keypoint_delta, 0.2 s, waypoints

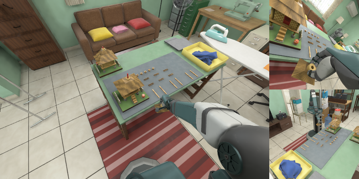R 200 671 341, 0 100 0, 9 0 100, 20, tips 15 30 124, 24 64 125, 7 65 125. Base. Head 72 54. Camera 803, 0 81 58, 100 0 0

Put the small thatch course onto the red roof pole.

R462464524502501514497501487t501514496i499493498m500493497 B500500500
